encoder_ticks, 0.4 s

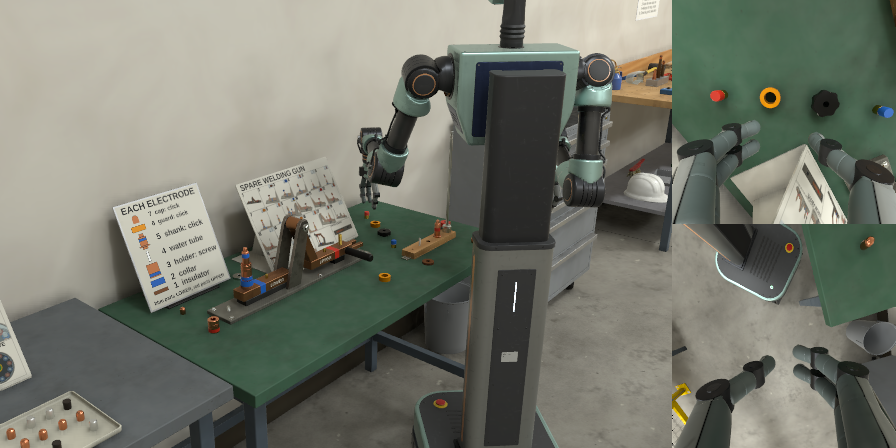R joints -21 -3 130 -3 -110 -32, 293 -229 148, -1 0 -100, 87 50 0, 19, tips 0 -18 146, 12 18 147, -12 17 147. L joints 14 14 85 14 -99 14, 493 331 106, 0 0 -100, -96 -27 0, 52, tips 0 35 145, 12 -34 146, -12 -34 146. Torso joints 825. Base. Camera -1873 571 940, 93 -5 -36, -5 -100 -1
1813,2012,3531,2013,797,1681,19,0,-18,146,12,18,147,-12,17,147,2210,2210,3011,2208,923,2209,52,0,35,145,12,-34,146,-12,-34,146,825,0,0,2048

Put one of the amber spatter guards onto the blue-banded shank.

1812,2012,3533,2013,798,1681,18,0,-18,146,12,18,147,-12,17,147,2272,2151,2837,2147,1034,2194,52,0,35,145,12,-34,146,-12,-35,146,825,0,0,2048
